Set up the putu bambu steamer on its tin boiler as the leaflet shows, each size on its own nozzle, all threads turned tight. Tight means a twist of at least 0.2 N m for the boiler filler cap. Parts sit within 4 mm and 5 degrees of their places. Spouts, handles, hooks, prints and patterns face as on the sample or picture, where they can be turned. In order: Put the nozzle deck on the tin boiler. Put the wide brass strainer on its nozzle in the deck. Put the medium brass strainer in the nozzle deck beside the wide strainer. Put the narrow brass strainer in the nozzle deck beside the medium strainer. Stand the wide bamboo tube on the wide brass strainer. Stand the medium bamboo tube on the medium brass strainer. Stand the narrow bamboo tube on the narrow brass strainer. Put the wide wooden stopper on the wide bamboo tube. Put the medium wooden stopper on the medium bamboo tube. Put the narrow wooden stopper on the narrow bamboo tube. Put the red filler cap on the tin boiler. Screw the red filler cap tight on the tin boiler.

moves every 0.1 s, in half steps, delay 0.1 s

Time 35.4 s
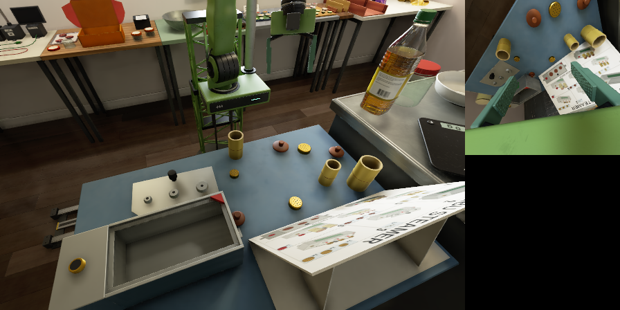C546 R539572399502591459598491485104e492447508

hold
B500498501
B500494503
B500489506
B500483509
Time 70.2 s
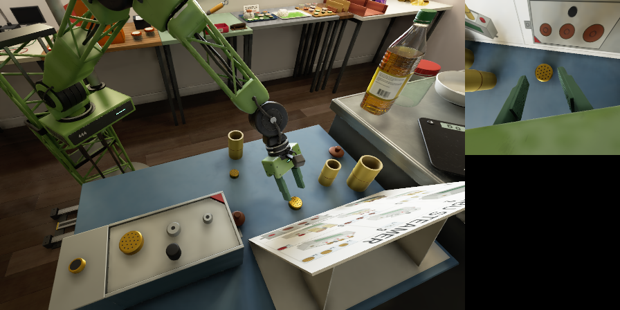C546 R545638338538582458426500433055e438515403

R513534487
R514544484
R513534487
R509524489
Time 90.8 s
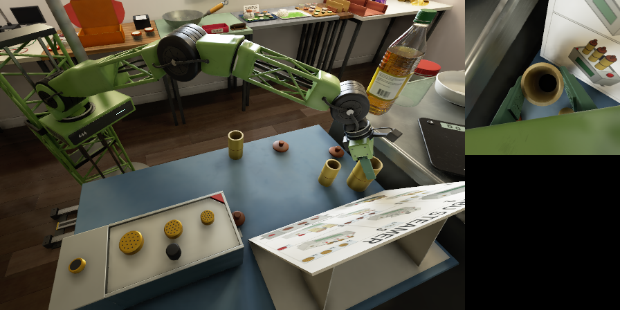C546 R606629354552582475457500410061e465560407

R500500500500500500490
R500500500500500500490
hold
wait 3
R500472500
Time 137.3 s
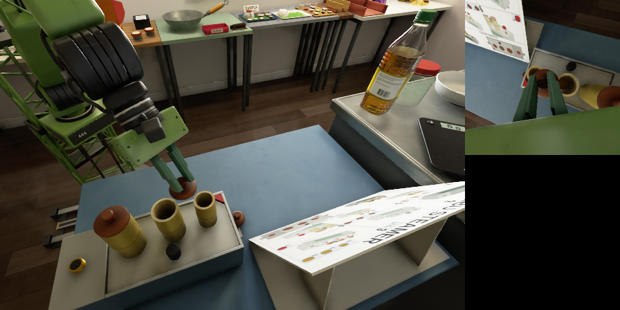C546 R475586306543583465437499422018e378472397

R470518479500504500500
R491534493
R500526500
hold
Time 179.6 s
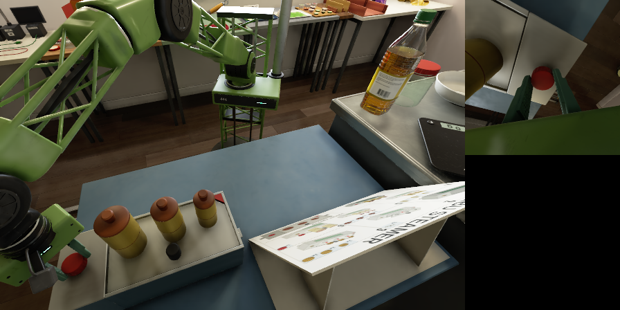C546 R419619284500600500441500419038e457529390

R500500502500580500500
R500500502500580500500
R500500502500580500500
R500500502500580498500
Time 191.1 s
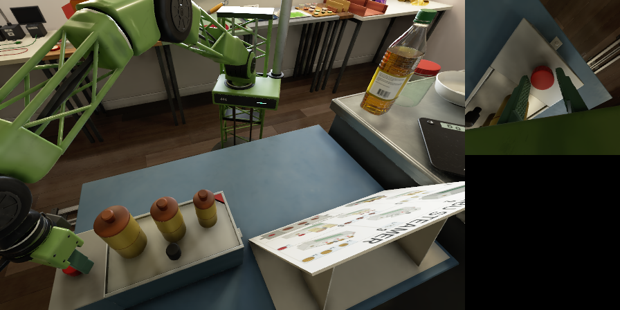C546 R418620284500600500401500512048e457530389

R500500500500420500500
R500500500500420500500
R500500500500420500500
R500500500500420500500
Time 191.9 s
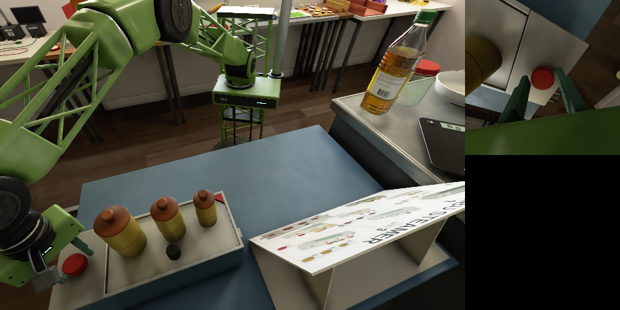C546 R418620284500600500456500410048e457530389

R500500500500420500500
R500500500500420500500
R500500500500420500500
R500500500500420500500
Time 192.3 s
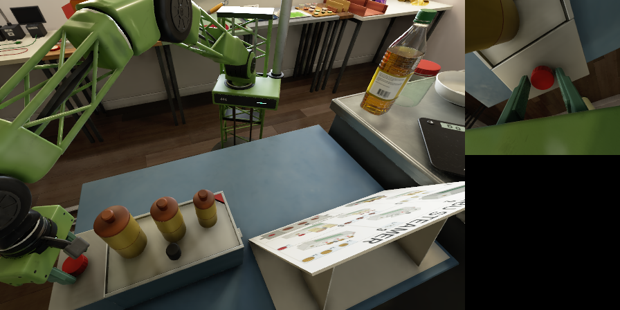C546 R418619284500600500516500401048e457530389

R500500500500420500500
R500500500500422500484
R500500500500450500500
R500500500500490500500
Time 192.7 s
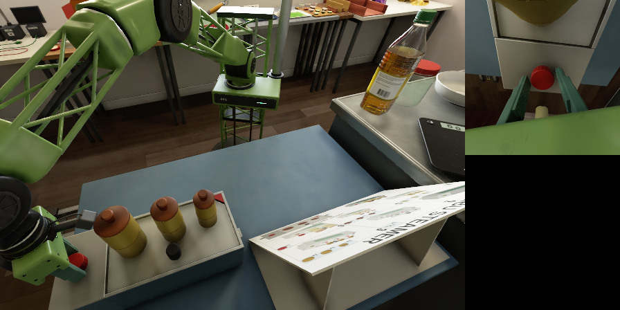C546 R418620284500600500570500428047e457530389

R500500500500530500500
R500500500500562500500
R500500500500578500500
R500500500500582500500
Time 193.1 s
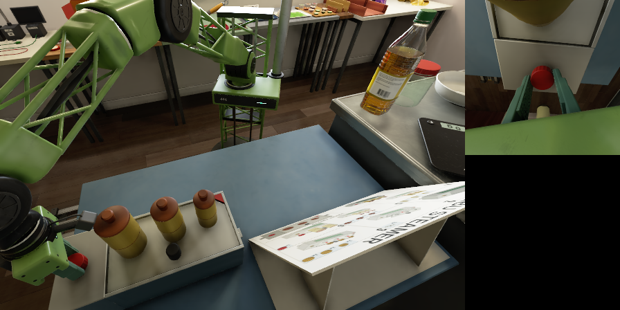C546 R418620284500600500557500418038e457530389

R500500500500582500500
R500500500500580500500
R500500500500578500500
R500500500500580500500
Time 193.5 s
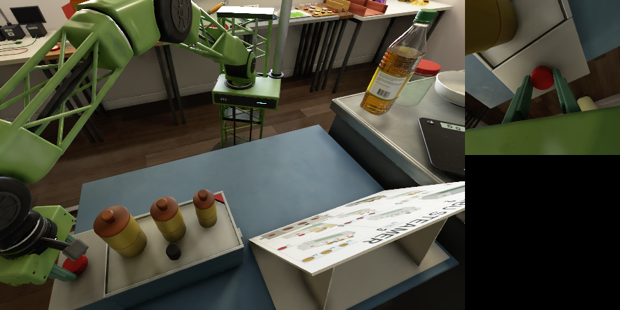C546 R418620284500600500498500400038e457530389

R500500500500582500500
R500500500500582500500
R500500500500582500500
R500500500500582500500
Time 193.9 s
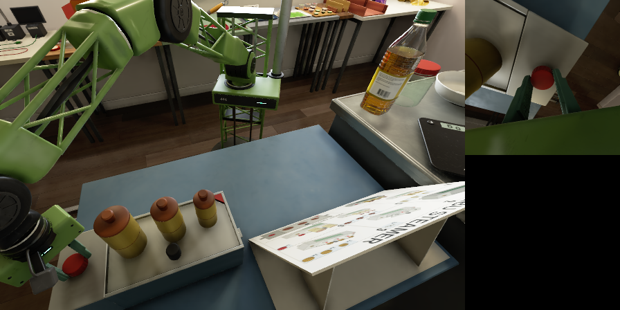C546 R418620284500600500440500420038e457530389

R500500500500580500500
R500500500500578500500
R500500500500578500500
R500500500500580500500
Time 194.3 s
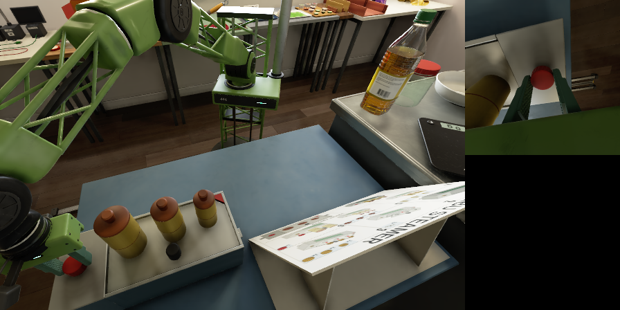C546 R418620284500600500405500469038e457530389

R500500500500582500500
R500500500500582500500
R500500500500582500500
R500500500500560500500
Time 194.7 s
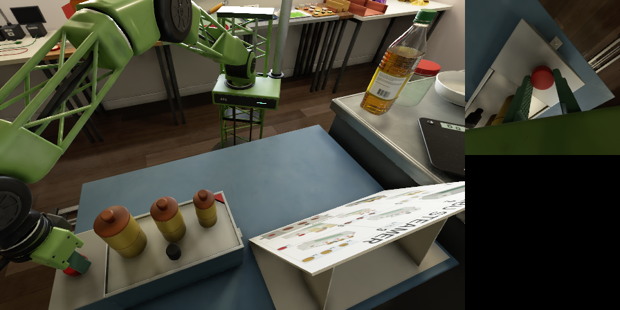C546 R418620284500600500405500530038e457530390

R500500500500526500500
hold
hold
R500500500500494500510
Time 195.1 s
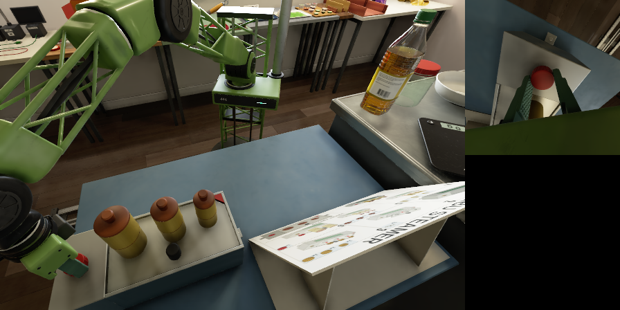C546 R418620284500600500416500554038e457530390

R500500500500484500500
R500500500500460500500
R500500500500434500500
R500500500500422500500
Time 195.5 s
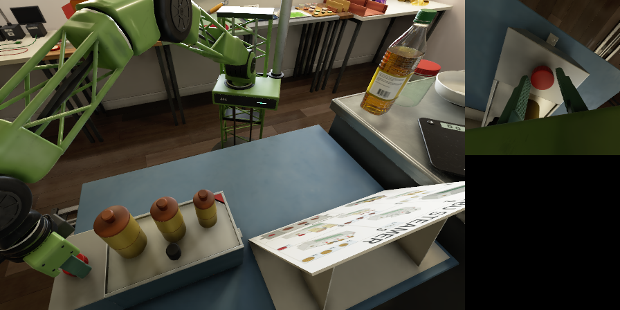C546 R418620284500600500411500546048e457530390

R500500500500418500500
R500500500500418500500
R500500500500420500500
R500500500500420500500
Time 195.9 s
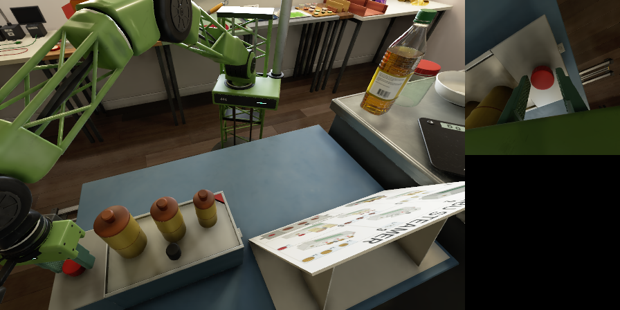C546 R419620284500600500401500488048e457530389

R500500500500420500500
R500500500500420500500
R500500500500420500500
R500500500500420500500
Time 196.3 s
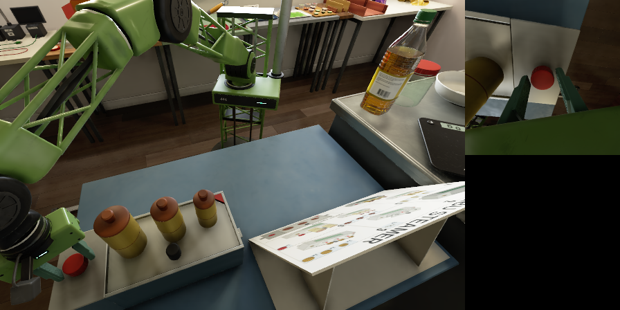C546 R418620284500600500431500428048e457530389

R500500500500420500500
R500500500500420500500
R500500500500420500500
R500500500498420500500
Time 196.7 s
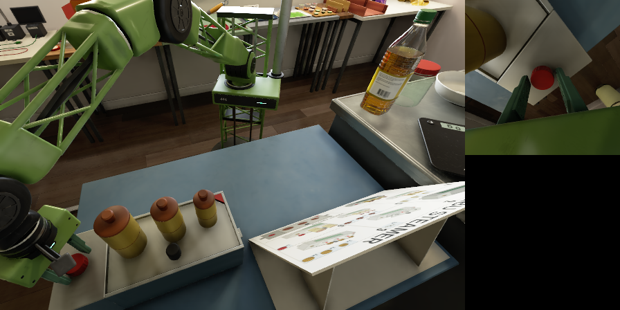C546 R418620284500600500486500401048e457530389

R500500500498420500500
R500500500500420500500
R500502498500420500500
R500500500500422500484
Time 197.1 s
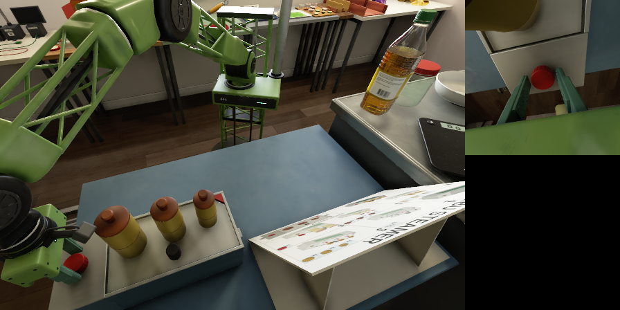C546 R418620284500600500545500411048e457530389

R500498502500450500500
R500500500500490500500
R500502498500530500500
R500502498500562500500
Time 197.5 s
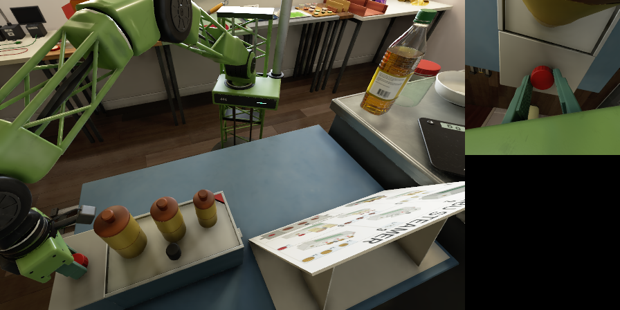C546 R419620284500600500574500432038e457530389

R500502498500578500500
R500502500500582500500
R500502500500584500500
R500502500500582500500
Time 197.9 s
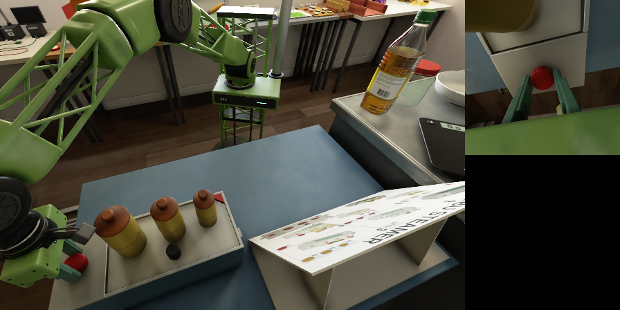C546 R419620284500600500529500404038e457530389

R500502500500580500500
R500502500500580500500
R500502500500580500500
R500502500500580500500
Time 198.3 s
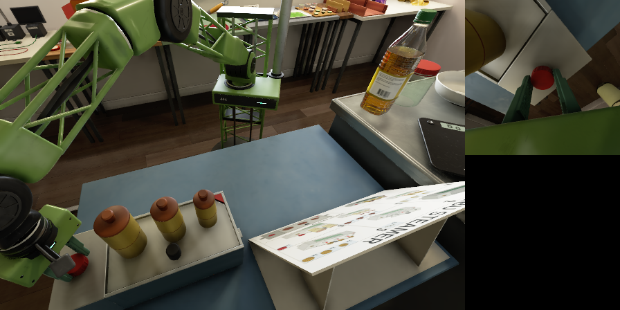C546 R419620284500600500468500405038e457530389

R500502500500582500500
R500502500500582500500
R500502500500580500500
R500502500500580500500
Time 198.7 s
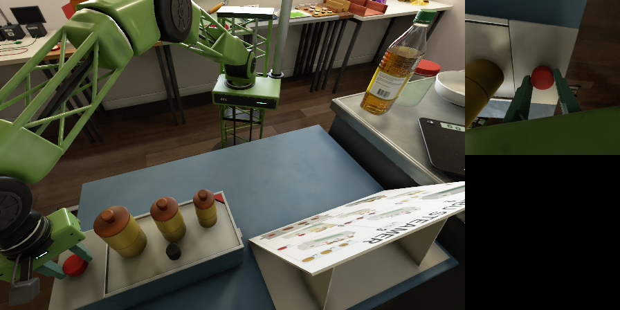C546 R419620284500600500419500442038e457530390

R500502500500580500500
R500502500500580500500
R500502500500582500500
R500502500500582500500
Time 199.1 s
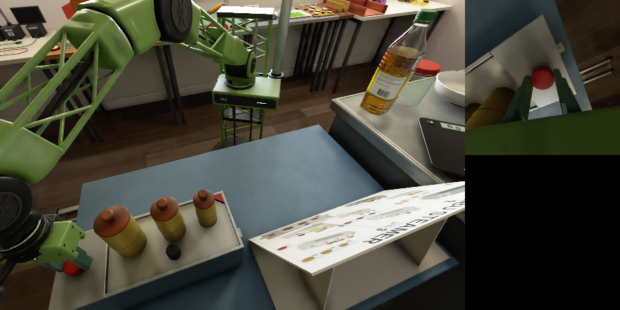C546 R418620284500600500400500499038e457530389

R500502500500580500500
R500502500500560500500
R500502500500528500500
hold
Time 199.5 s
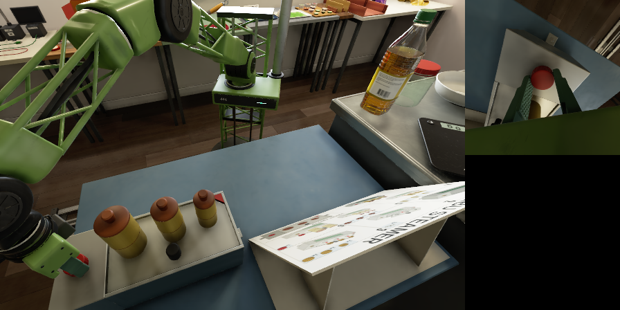C546 R418620284500600500415500552038e457530389

hold
R500502500500494500510
R500502500500482500500
R500502500500456500500
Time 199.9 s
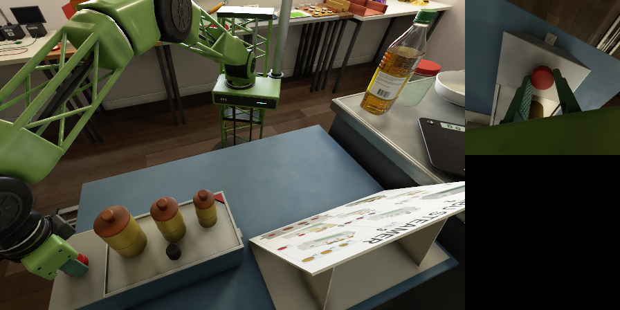C546 R418620284500600500416500554038e457530389

R500500500500432500500
R500498500500422500500
R500498500500420500500
R500500500500420500500
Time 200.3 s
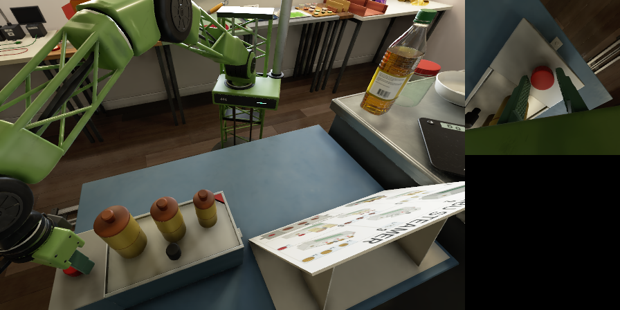C546 R418620284500600500401500512048e457530389

R500500500500420500500
R500500500500420500500
R500500500500420500500
R500500500500420500500
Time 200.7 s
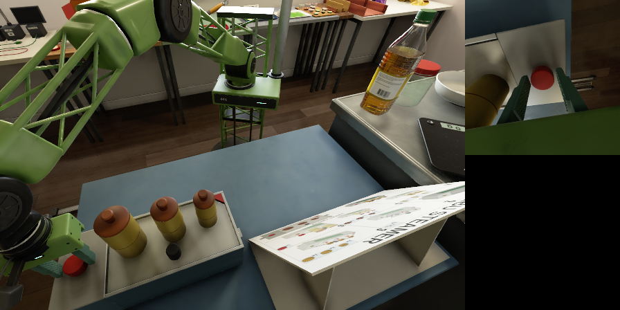C546 R418620284500600500412500452048e457530389

R500500500500420500500
R500500500500420500500
R500500500500418500500
R500500500500418500500
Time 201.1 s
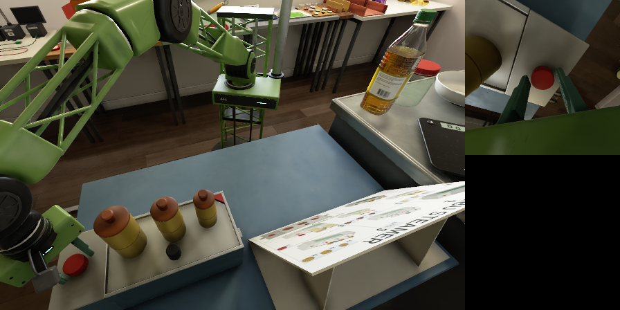C546 R418620284500600500456500410048e457530389

R500500500500420500500
R500500500500420500500
R500500500500420500500
R500500500500420500500
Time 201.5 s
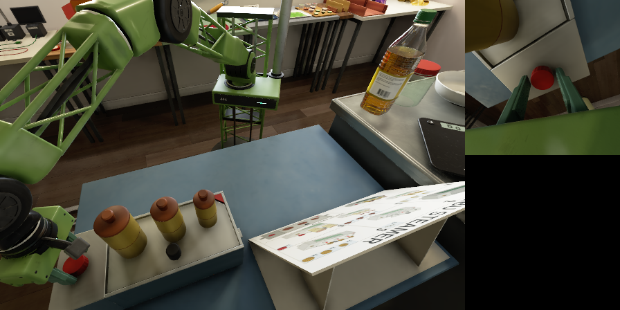C546 R418620284500600500517500401048e457530389

R500500500500420500500
R500500500500422500484
R500500500500452500500
R500500500500490500500
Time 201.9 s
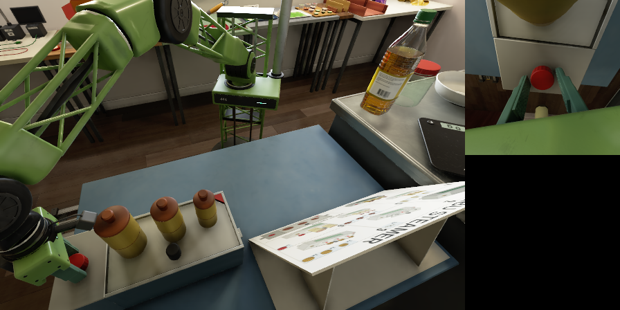C546 R418620284500600500570500429047e457530389

R500500500500530500500
R500500500498562500500
R500500500498578500494
R500500500500582500500
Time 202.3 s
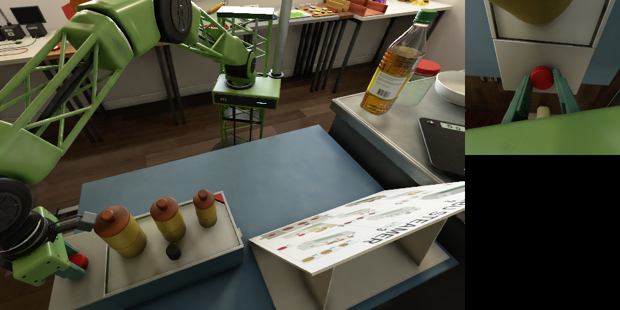C546 R418620284500600500557500418038e457530389

R500500500500582500500
R500500500500580500500
R500500500500578500500
R500500500500580500500
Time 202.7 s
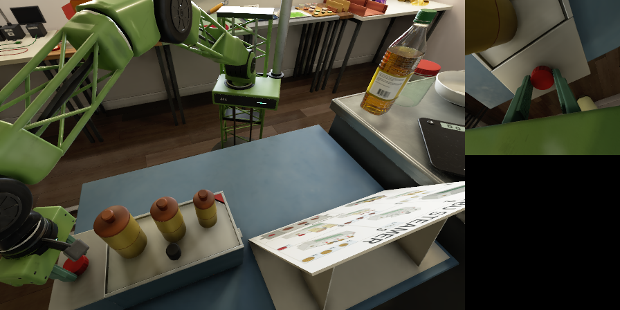C546 R418620284500600500498500400038e457530389

R500500500500582500500
R500500500500582500500
R500500500500582500500
R500500500500582500500
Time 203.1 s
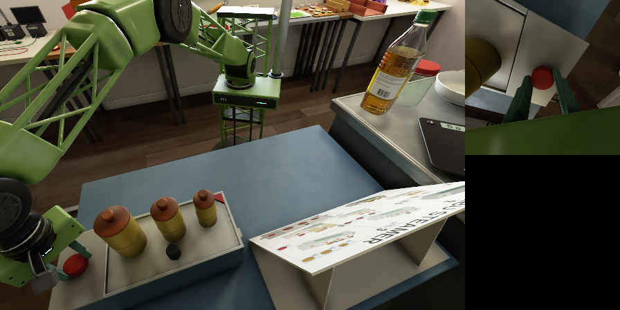C546 R418620284500600500441500420038e457530389

R500500498500580500500
R500500498500578500500
R500500498500580500500
R500500500500580500500
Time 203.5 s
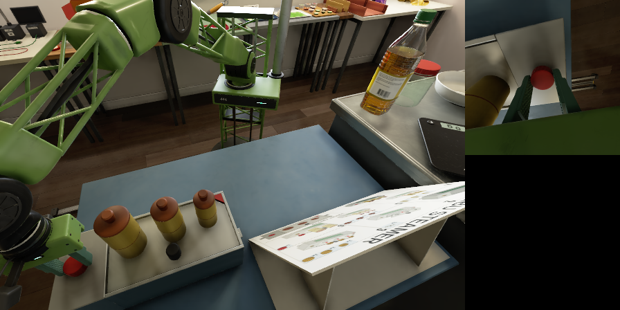C546 R418620284500600500405500469038e457530389

R500500500500580500500
R500500500500582500500
R500500498500584500500
R500500500500564500500
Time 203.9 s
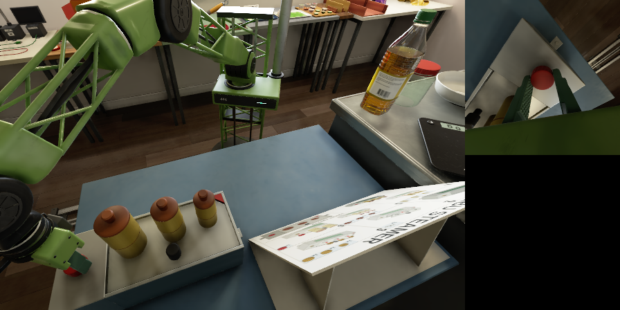C546 R419620284500600500404500528039e457530389

R500500500500534500500
R500500500500514500493
hold
hold
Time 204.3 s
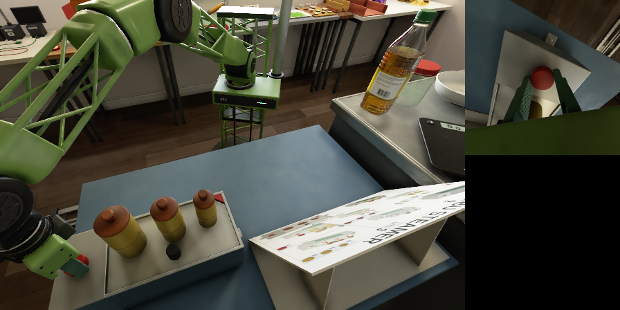C546 R418620284500600500415500552038e457530389

hold
R500500500500508500515
hold
hold
hold
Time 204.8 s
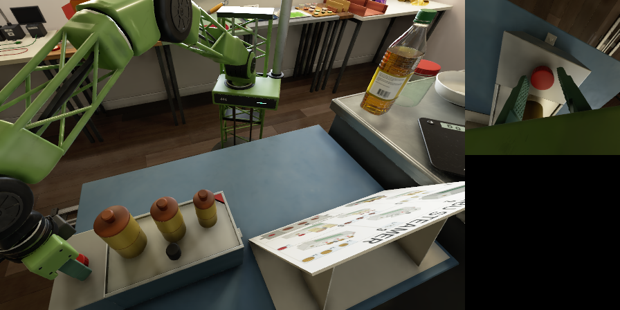C546 R418620284500600500416500554053e457530389

R500494500
R500472500
R502446502
R503420506
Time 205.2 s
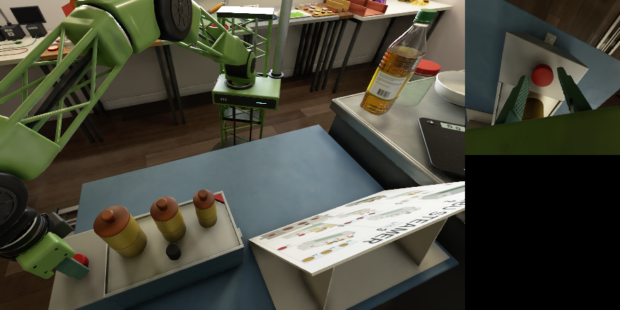C546 R418616284500600500416500555053e457529390

R503404512
R506404519
R509416527
R511440531
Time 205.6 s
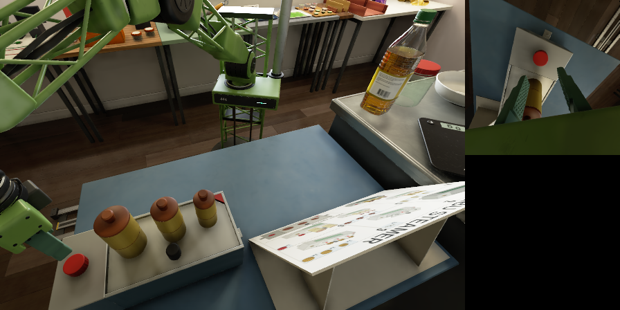C546 R420596287500600499416500555053e459522394

R511462531
R506482517
hold
hold
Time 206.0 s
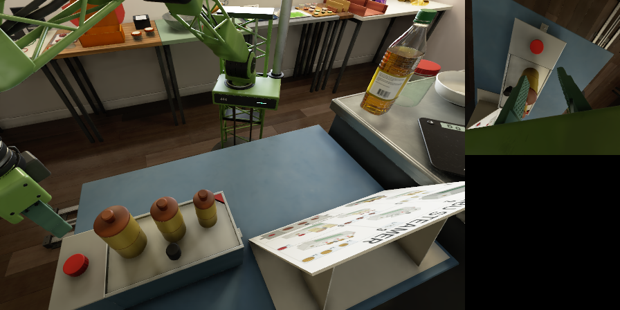C546 R421589292500600500416500555053e461513400

hold
hold
hold
hold
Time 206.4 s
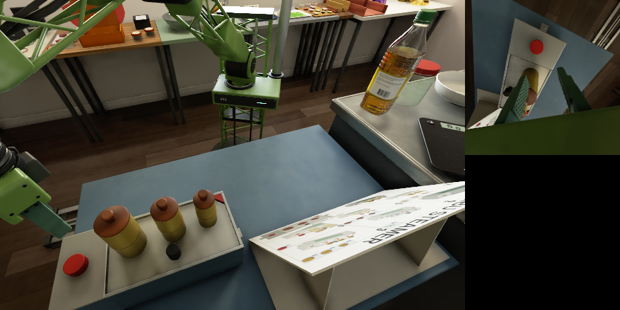C546 R421589292500600500416500555053e461513400

hold
hold
hold
hold
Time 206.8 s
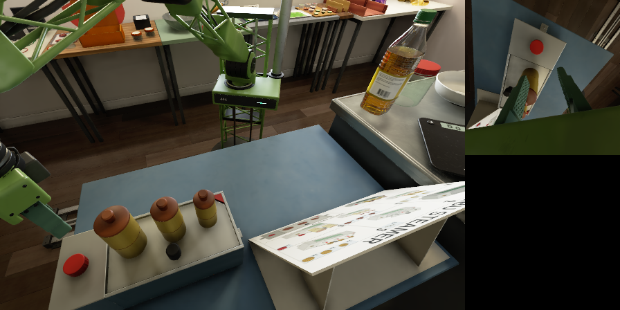C546 R421589292500600500416500555053e461513400

done
